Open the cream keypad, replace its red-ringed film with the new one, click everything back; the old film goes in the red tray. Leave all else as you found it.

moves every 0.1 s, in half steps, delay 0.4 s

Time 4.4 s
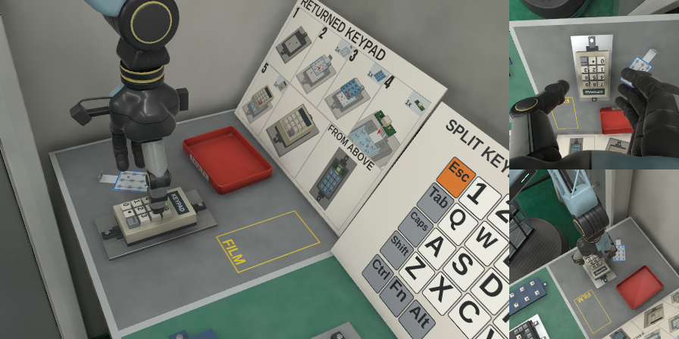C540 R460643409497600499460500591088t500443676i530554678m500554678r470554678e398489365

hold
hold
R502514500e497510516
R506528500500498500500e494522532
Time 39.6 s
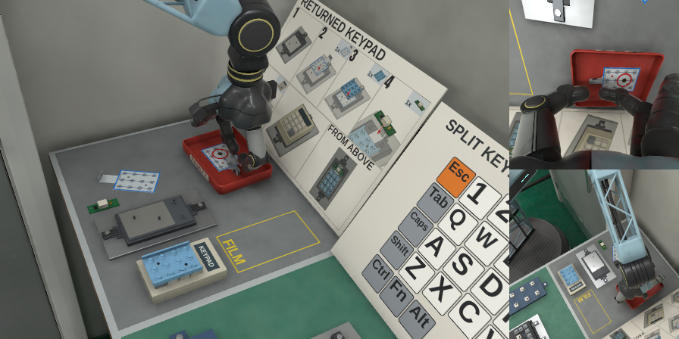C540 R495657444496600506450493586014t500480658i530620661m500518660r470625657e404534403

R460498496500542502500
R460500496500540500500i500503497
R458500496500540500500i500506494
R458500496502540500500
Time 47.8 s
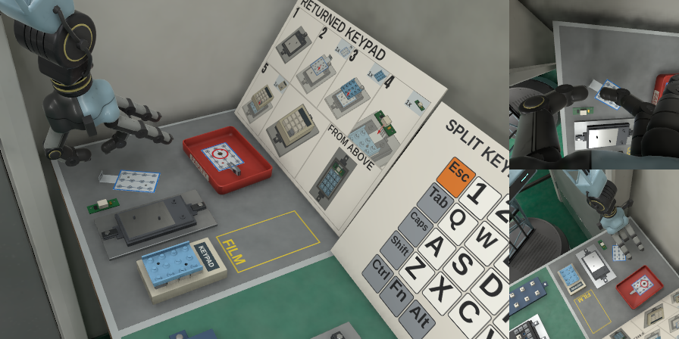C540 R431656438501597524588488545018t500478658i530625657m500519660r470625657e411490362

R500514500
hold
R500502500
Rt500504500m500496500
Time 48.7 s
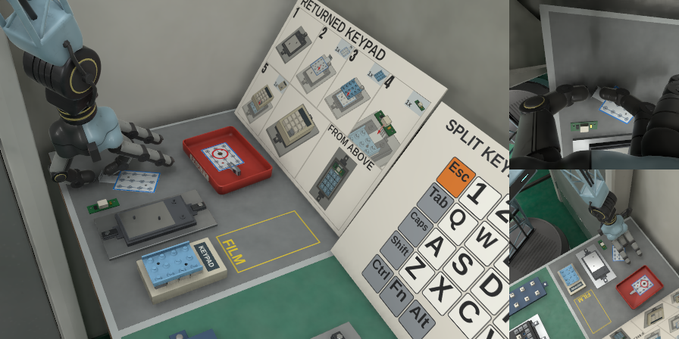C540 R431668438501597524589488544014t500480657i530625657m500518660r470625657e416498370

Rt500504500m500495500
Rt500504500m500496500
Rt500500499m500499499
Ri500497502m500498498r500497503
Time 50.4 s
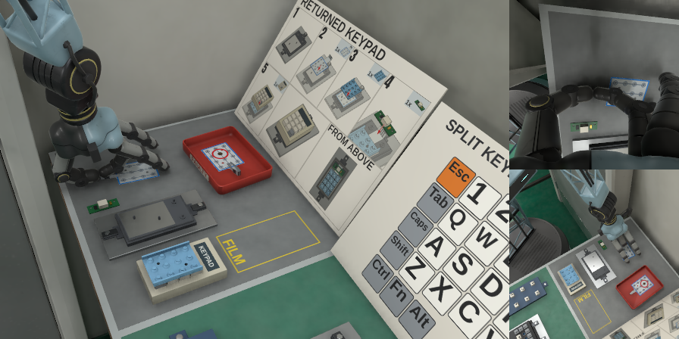C540 R431668438501597524589488544000t500487657i530613666m500508660r470614666e416498370

R518410507500498500500
R518410505500488500500
R520426499500478500500
R520452493498468500500
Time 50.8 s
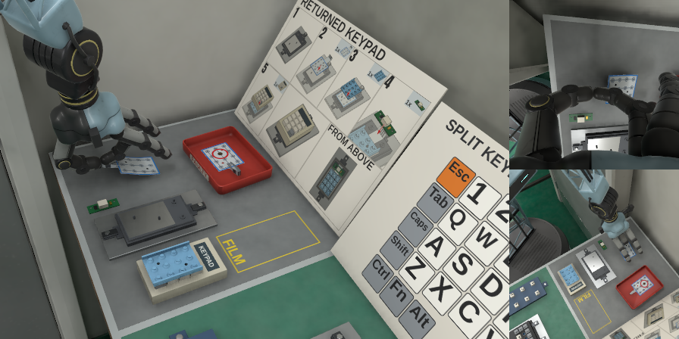C540 R433659439501597524589488544000t500487657i530613666m500508660r470613666e414494366

R517474489500462500500
R517492489500460502500
R517498487500460502500
R517500487498458502500
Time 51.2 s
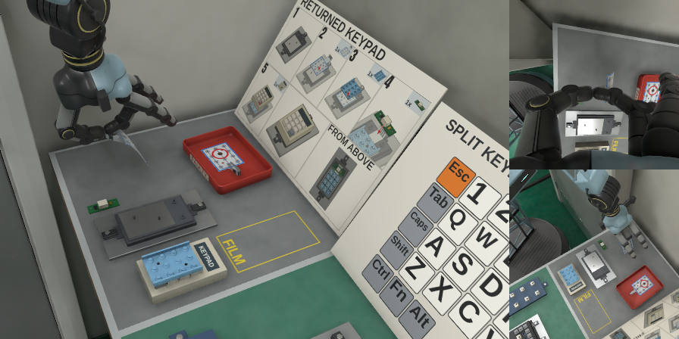C540 R437643440499597524584487553000t500487657i530613666m500508660r470613666e412486355

R513500485500458500500
R515500487500460500500
R515500487500460500500
R515500487500460502500
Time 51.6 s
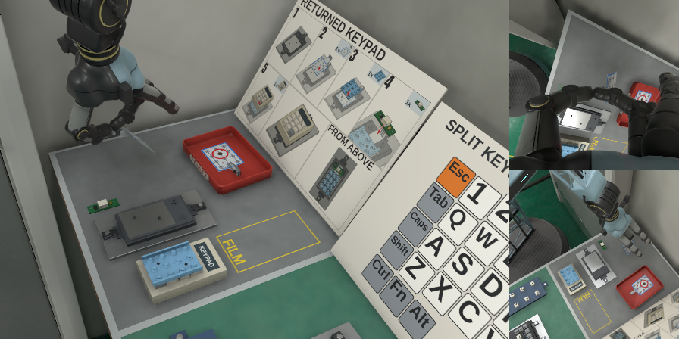C540 R440641437492597523565488575000t500487657i530613666m500508660r470613666e421486349

R517502487500460502500
R517500487500460500500
R515502487498458500500
R513502487498458500500
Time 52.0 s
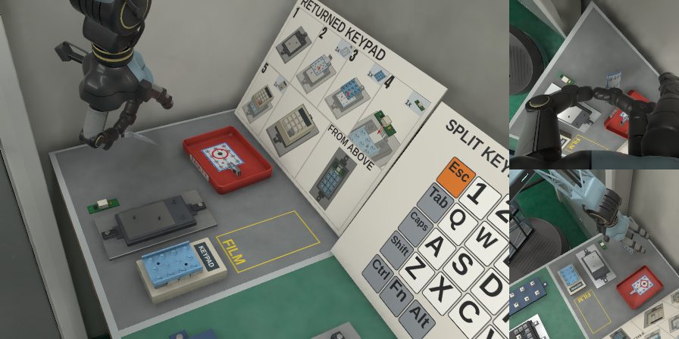C540 R443641434486597520541487590000t500487657i530613666m500508660r470613666e429488346

R515500487500460500500
R515500487500460500500
R515500487500460500500
R515500489500460502500
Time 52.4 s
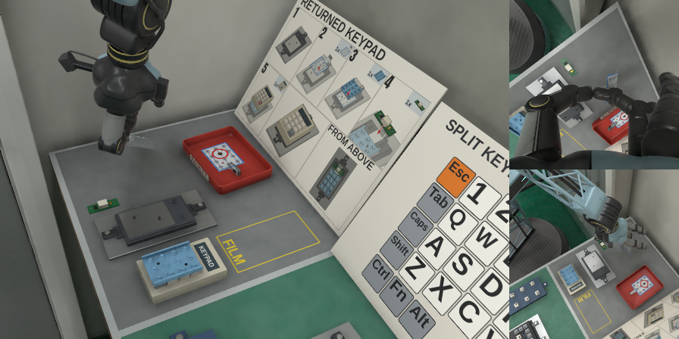C540 R445641432481597514513488598000t500487657i530613666m500508660r470613666e436491343

R515500487498460502500
R513502487498458500500
R513500487500458500500
R513500487500460500500
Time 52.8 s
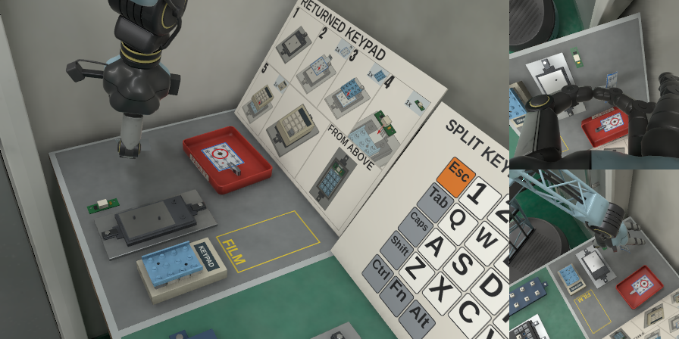C540 R449641429478597509484487598000t500487657i530613666m500508660r470613666e442494342

R515500487500460500500
R513500489500460500500
R513502487500460500500
R515502485498460500500e522516497
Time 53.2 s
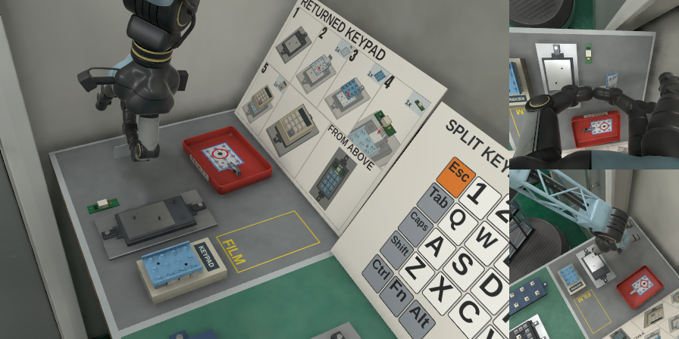C540 R451641426476597502457488589000t500487657i530613666m500508660r470613666e448497341

R513500489498458500500
R513500489500458498500
R513500487500460500500
R513500485500460500500
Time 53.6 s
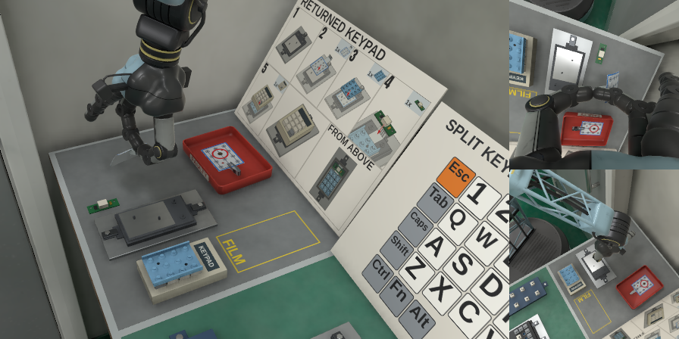C540 R454641424476597495433487573000t500487657i530613666m500508660r470613666e451500340

R513500487500460500500
R511500489500460498500
R513500489498460498500
R515500487498458500500
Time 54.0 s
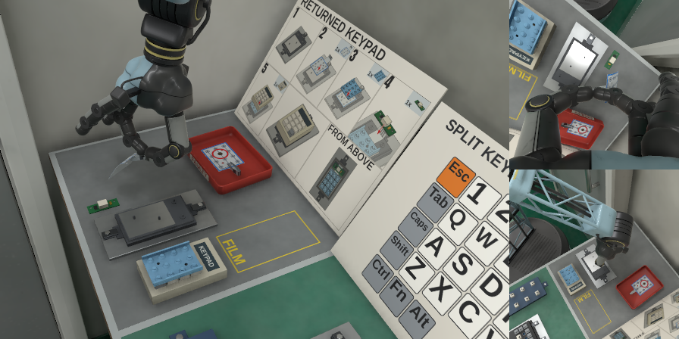C540 R457641421479597488415487551000t500487657i530613666m500508660r470613666e455502339

R513500485500458500500
R511500485500460500500
R511500487500460500500
R513500489500460500500
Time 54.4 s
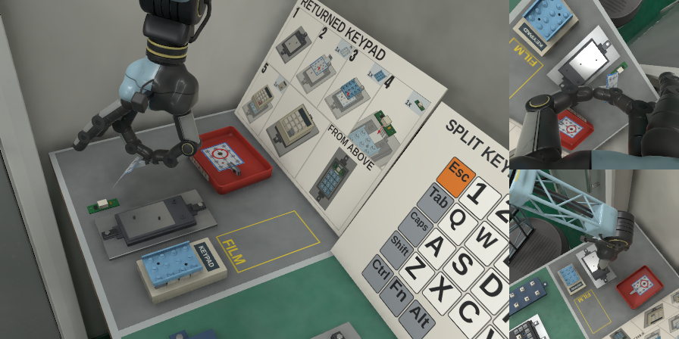C540 R460641418484597482404488524000t500487657i530613666m500508660r470613666e457504339

R513500487500460498500
R511500485500460498500
R513502485498458500500
R513506485498460500500e512508491
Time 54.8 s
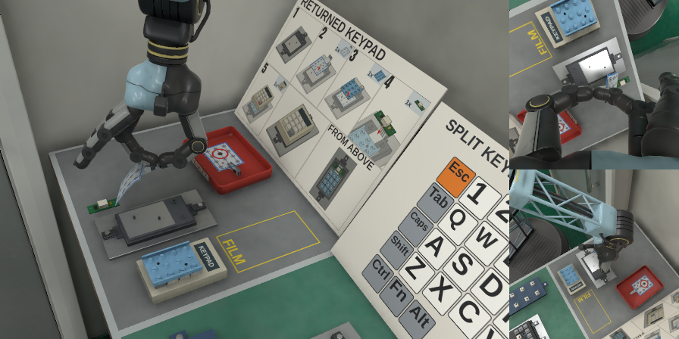C540 R463641416489597479401487495000t500487657i530613666m500508660r470613666e458505338

R511514489500464500500
R508532494500476500500
R506548498500488500500
R504550500
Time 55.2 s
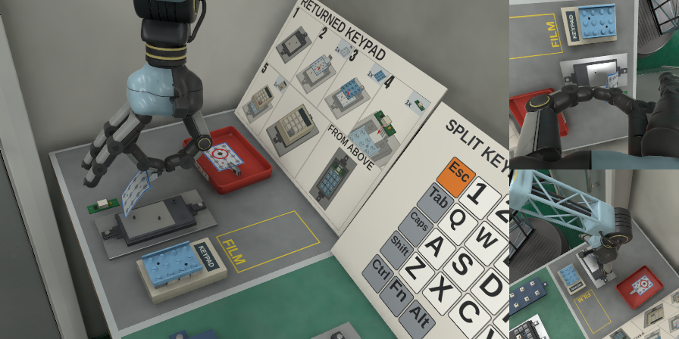C540 R466641413496597476407487467000t500487657i530613666m500508660r470613666e459505337

R506536502
R502518502
R502506502500500498500
hold
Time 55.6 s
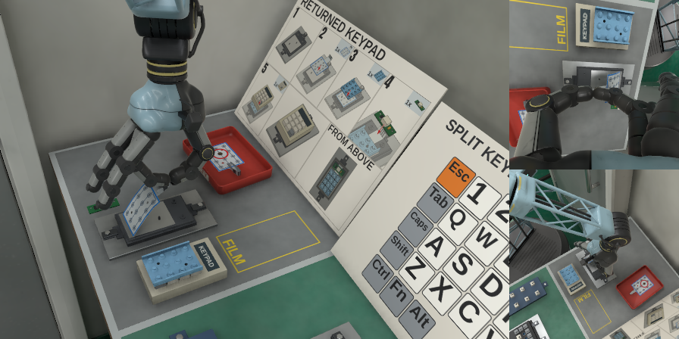C540 R468649412499597475413487453000t500487657i530613666m500508660r470613666e462509338

hold
hold
hold
hold
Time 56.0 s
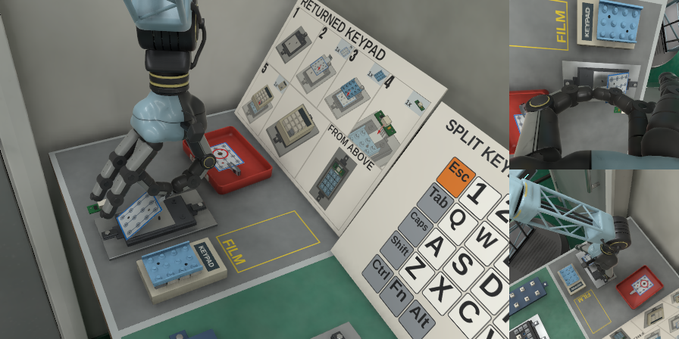C540 R468652412500597476413488453000t500487657i530613666m500508660r470613666e464511340

R506512504
R511524509
R515532511
R513530509
R510526505
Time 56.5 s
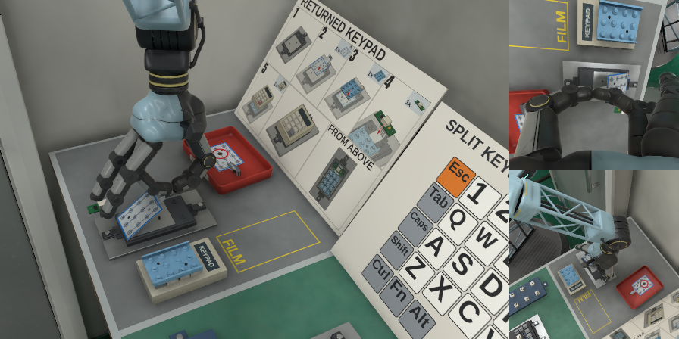C540 R468652412500597476412488453000t500487657i530613666m500508660r470613666e464511340

R508524506
R506520504
R506518502
R504514502
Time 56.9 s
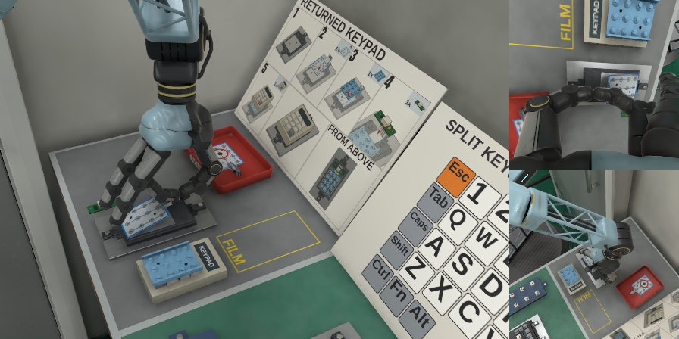C540 R471658414500597475412488453000t500487657i530613666m500508660r470613666e466515343

R502512502
R502506502
R502504500
R504502502
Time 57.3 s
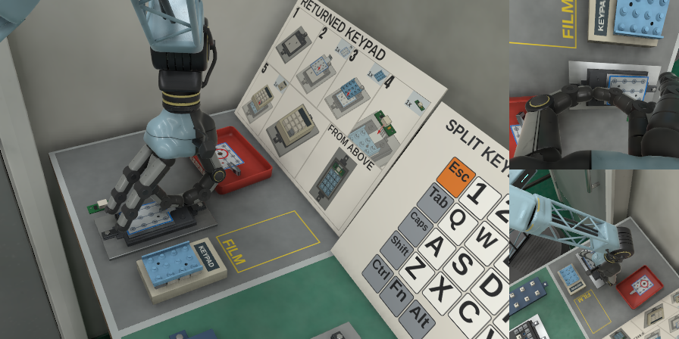C540 R472662415500597475412488453000t500487657i530613666m500508660r470613666e468518344

hold
hold
R498502498
hold
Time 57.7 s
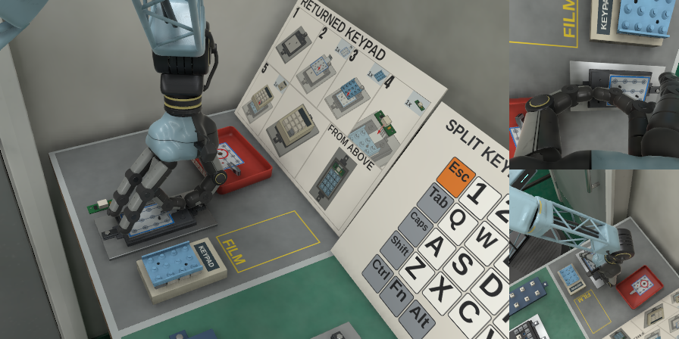C540 R473663415500597476412488453000t500487657i530613666m500508660r470613666e468520345

hold
R500500500
hold
hold
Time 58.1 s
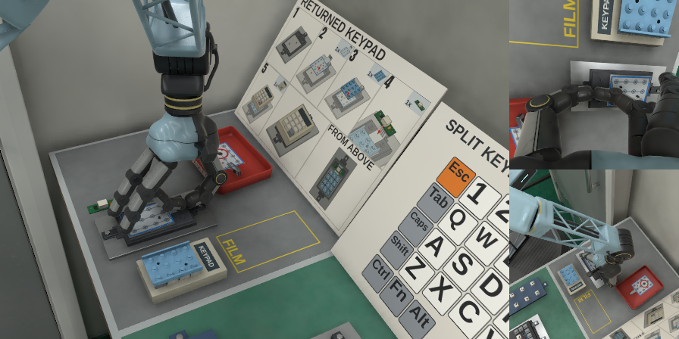C540 R473664415500597476412488453000t500487657i530613666m500508660r470613666e468520345

Rm500499500
Rt500500499m500499500
Rt500499500m500501500
hold
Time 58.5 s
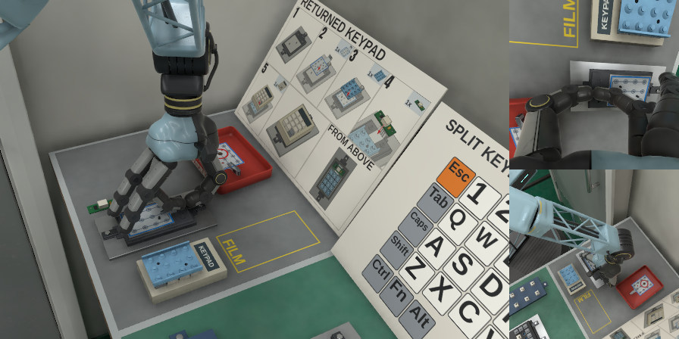C540 R473663415500597476412488453000t500487657i530613666m500508660r470613666e468520345

Rt500498500m500502500
Rm500502500
Rt500494500i500501500m500506500r500501500
Ri500506496m500509500r500506496
Ri500508494m500507500r500507494
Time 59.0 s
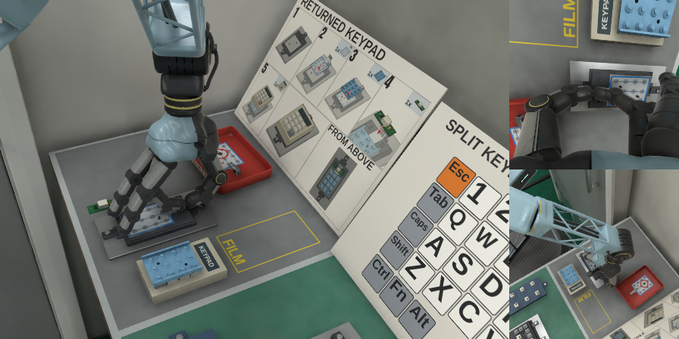C540 R473664415500597476412488453000t500486657i530613666m500509660r470613666e468520345

Ri500507494r500506494
Ri500505495r500505496
Rt500500501i500503497r500507494
R500492500t500497501i500503498m500503501
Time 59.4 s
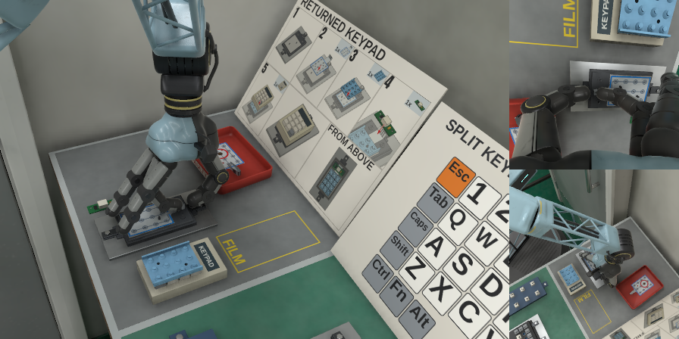C540 R473664415500597476412488453011t500481657i530617663m500516660r470618663e468520345

R500478500m500503500
R486466501504500500500m500502500
R460462502508500500500
R432470506512502499500e477460479
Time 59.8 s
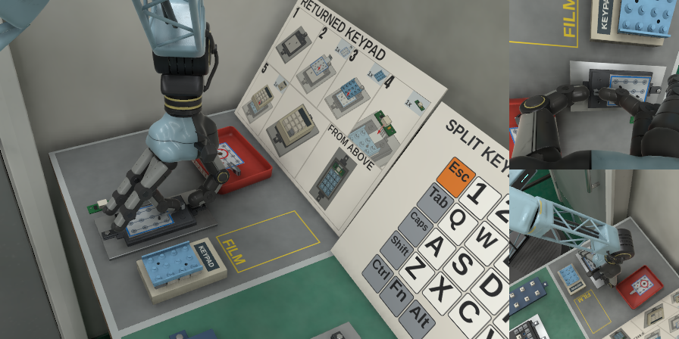C540 R473664415500597476412488453015t500480658i530623658m500518660r470622660e468520345

R410484509516502501500
R400496510518502501500
R396498510520502501500
R400498510520502499500
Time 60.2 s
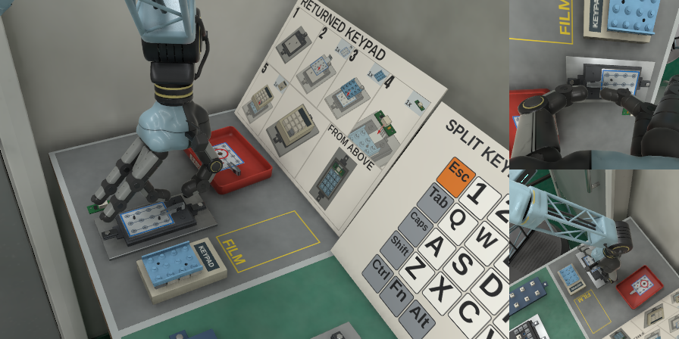C540 R468657415500598479412490453019t500478658i530625657m500520660r470623658e466515343

R412500507518502501500
R434504506512500501500
R460510502508500502500
R482510501
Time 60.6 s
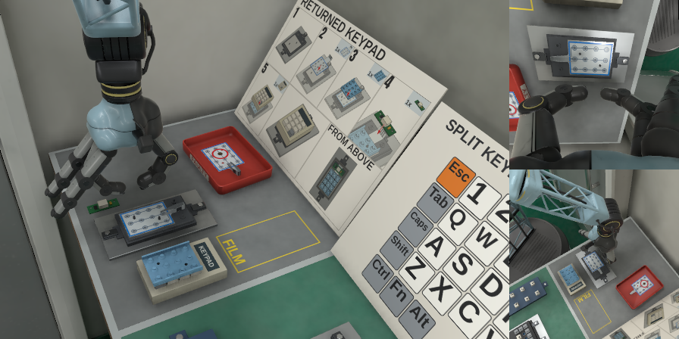C540 R448656418500600492411496454019t500477658i530625657m500520660r470624658e459507341

hold
hold
hold
hold
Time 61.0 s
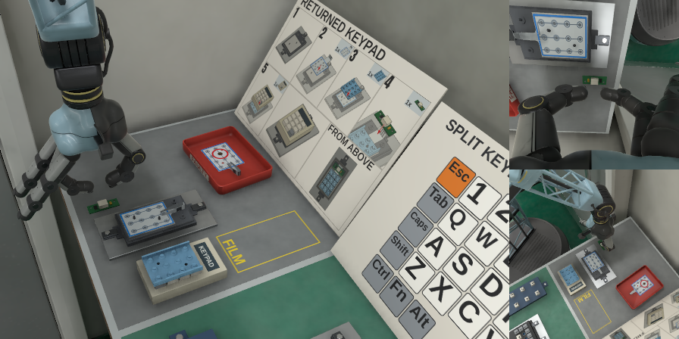C540 R436657419501600500411500454019t500477658i530625657m500520660r470624658e452502343

hold
R500514502
R500528504500498500500
R500538504
R500538500
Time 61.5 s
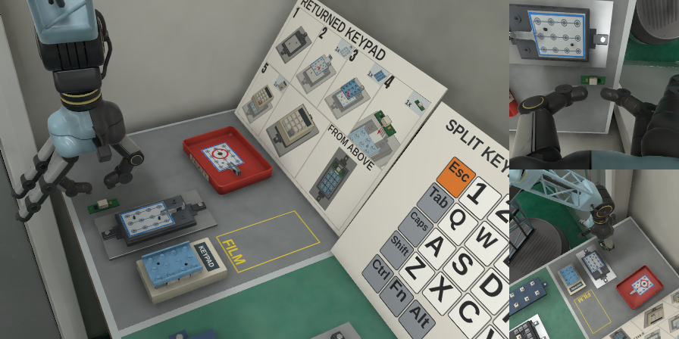C540 R436658419500600500411500454019t500477658i530625657m500520660r470624658e452502343

R500530500
R500520500
R500510500
hold
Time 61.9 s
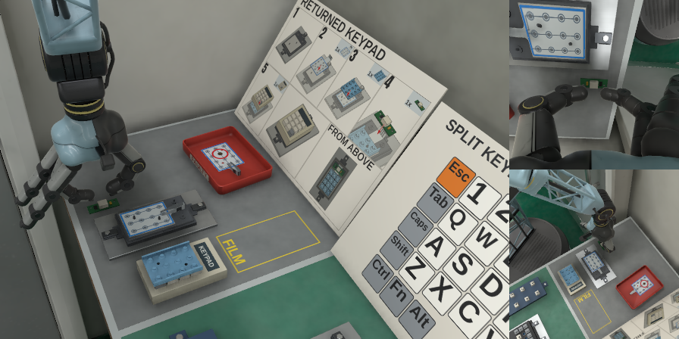C540 R436663419500600500412500453019t500477658i530625657m500520660r470624658e453505346

hold
Rt500503500m500498500
Rt500506500m500495500
hold
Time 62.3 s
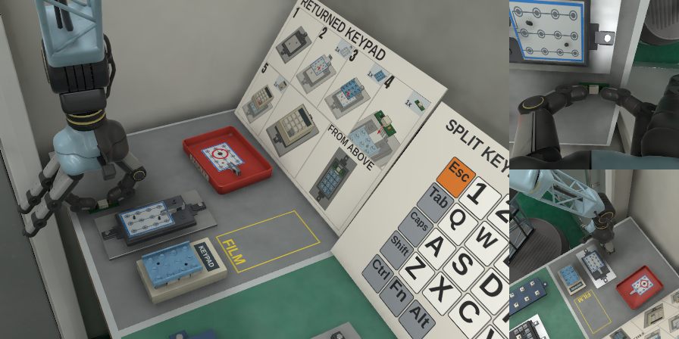C540 R436667419500600500412500453019t500477658i530625657m500520660r470624658e454507349

Rt500504500m500495500
Rt500503500m500495500
Rt500499499m500499499
Rt500501498i500498502m500497497r500499500
Ri500494505m500496497r500495504
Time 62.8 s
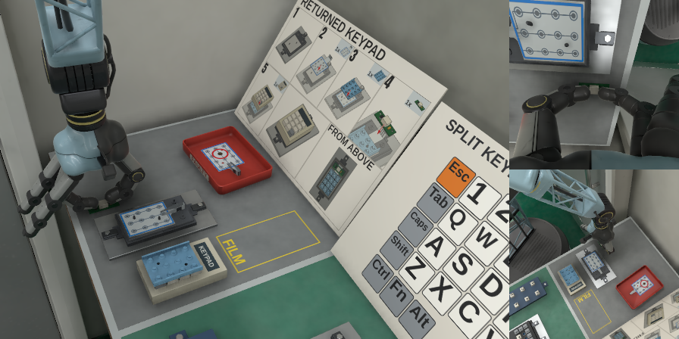C540 R436667419500600500412500453010t500482658i530625657m500516660r470624658e454507349

Rt500502499i500492507m500496499r500494505
Rt500503499i500492506m500495499r500495504
Ri500492506r500496503
R500500500i500492506m500495498r500496503
Ri500492505r500497502
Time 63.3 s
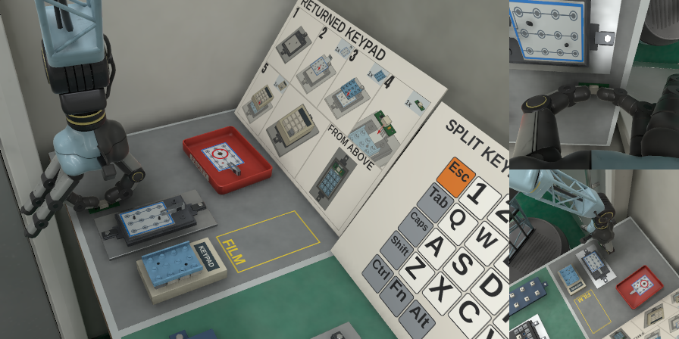C540 R436667419500600500412500453009t500482657i530621660m500515659r470617664e454507349

Ri500492505r500498501
R500492500
R500476500i500494504r500497502
R502458500500502500500t500504498i500494503r500495503
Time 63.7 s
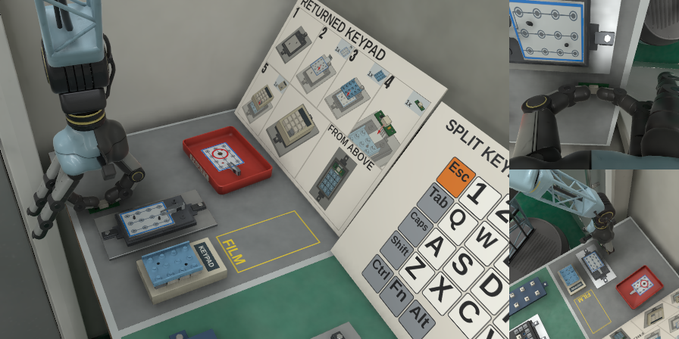C540 R436667419500600500412500453009t500482658i530611668m500514660r470610669e454507349

R506446500500508500500
R516452497500520500500
R522470497500530500500i500497501r500498501
R528488496500538500500
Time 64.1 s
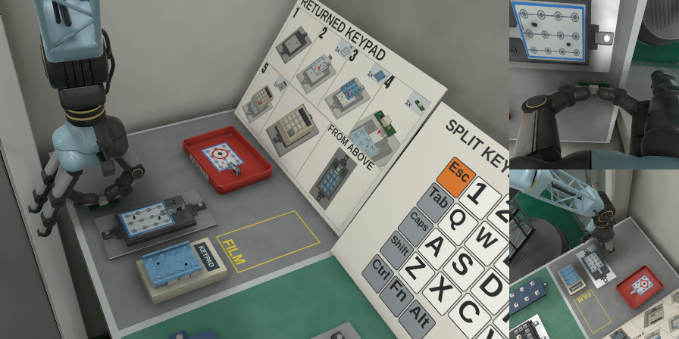C540 R436664419500600500412500453009t500482658i530603673m500514660r470607671e454506348

R530498496500540500500i500496501r500498501e502496494
R530498494500540500500e502498494
R532500494500538500500e498496496
R530500496500538500500r500498501
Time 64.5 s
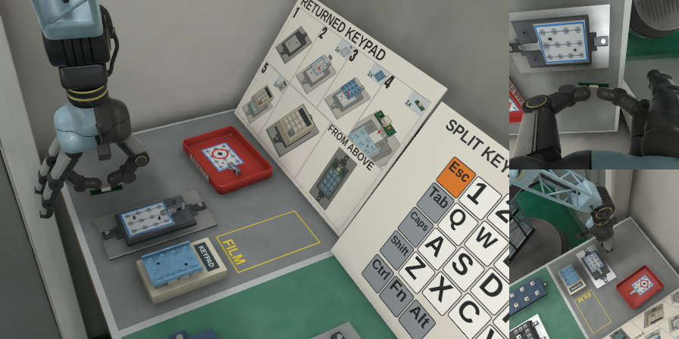C540 R439656419500600500405500467009t500482658i530598675m500514660r470603673e451501343

R528500496500538500500
R530500494500538500500
R530498494500538500500
R528498496500540500500
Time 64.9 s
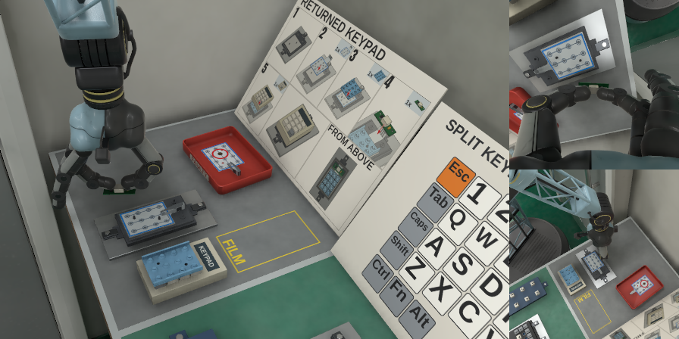C540 R445656418500600500400500495009t500482658i530595676m500514660r470601674e451500342

R528500496500540500500
R530500496500538500500
R530500494500538500500
R530500494500538498500
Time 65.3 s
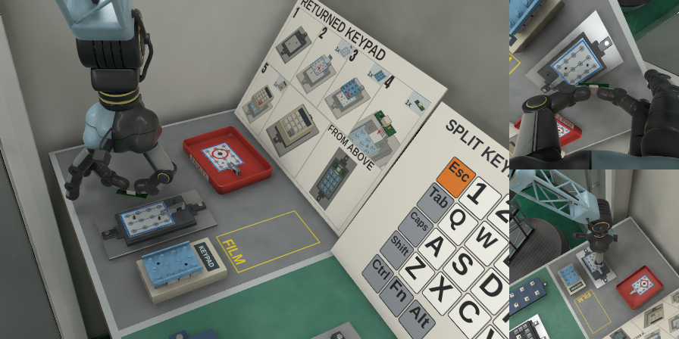C540 R451656417500600500403500522009t500482658i530595676m500514660r470600674e449499341

R528500496500540498500
R528498496500538500500
R530498494500538500500
R530500494500538500500
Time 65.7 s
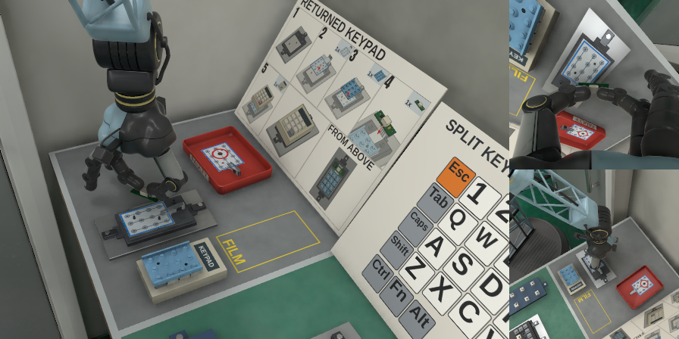C540 R457656416500600500413500548009t500482658i530595676m500514660r470600674e449498342

R530500496500540500500
R528502496500538500500
R526504497500534500500
R518510497500526500500
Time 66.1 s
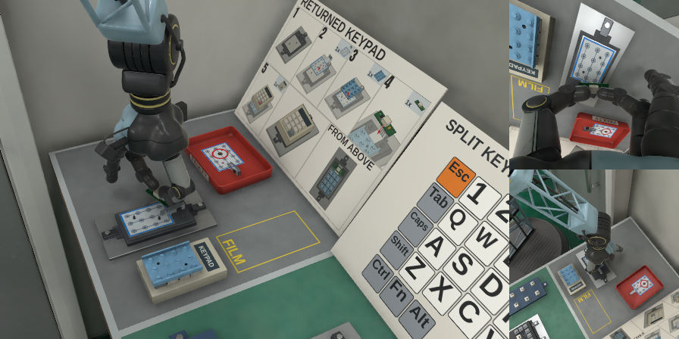C540 R463656415500600500429500570009t500482658i530595676m500514660r470600674e447498342

R512516497500516498500
R506518498
R500510500
hold
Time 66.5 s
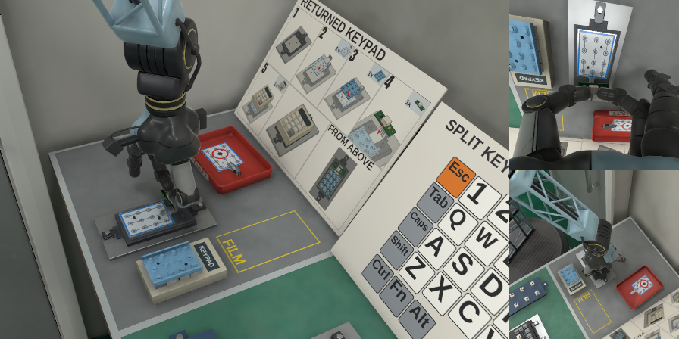C540 R468656415500600500449500586009t500482658i530595676m500514660r470600674e447498343

hold
R500500500
hold
hold
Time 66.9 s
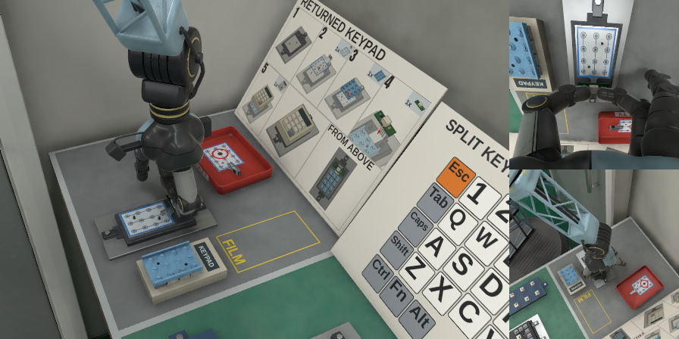C540 R469659414500600500454500589009t500482658i530595676m500514660r470600674e447500345

hold
R500502500500500502500
R500506498
R500510498
R500510498
R500510500
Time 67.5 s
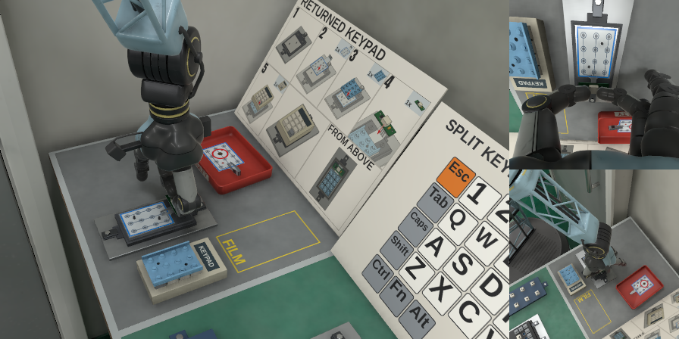C540 R469659414500600500453500588009t500482658i530595676m500514660r470600674e447499346

R500510500
R500510500
R500510500r500498500
R500514500
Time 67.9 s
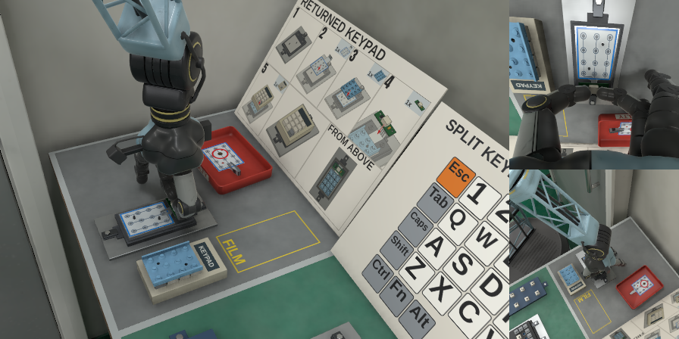C540 R469661414500600500453500588009t500482658i530595676m500514660r470600674e448501346

R500518500r500498501
R500522500r500497501
R500524500
R500500500
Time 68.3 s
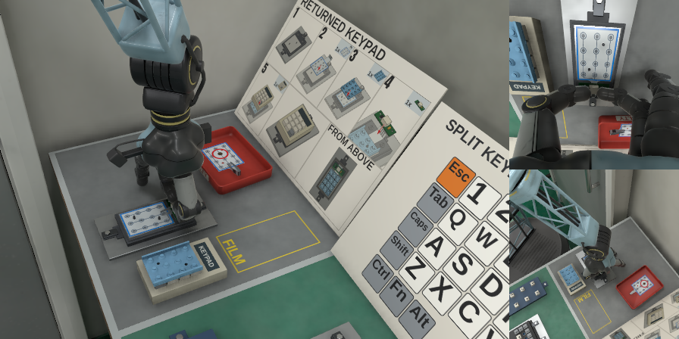C540 R469662414500600500453500588009t500482657i530595676m500515659r470598675e449501347

hold
hold
Ri500503499r500503499
Rt500503499i500505498r500505498
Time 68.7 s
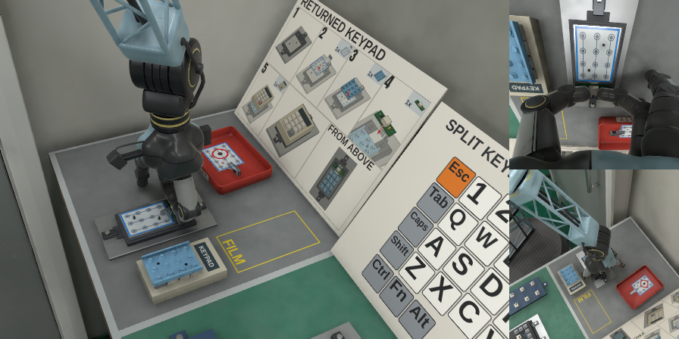C540 R469663414500600500453500588010t500482656i530595676m500515658r470595676e449502347

Ri500505498r500505498
Ri500504498
R500498500
R500494500
Ri500502499r500502499
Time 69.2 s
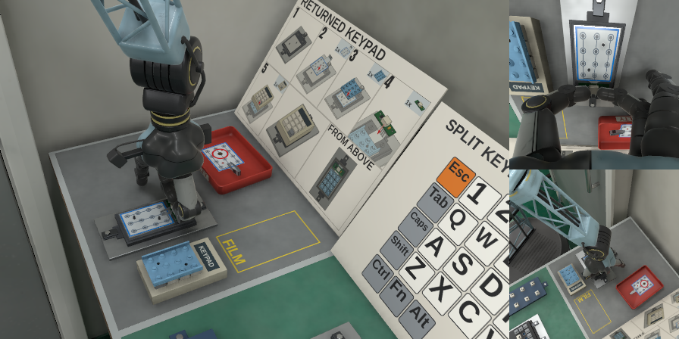C540 R469662414500600500453500588009t500482657i530597675m500515659r470597675e449501347

hold
Rt500504498i500498501m500494497r500498501
Ri500495502r500496502
Ri500494503r500495502
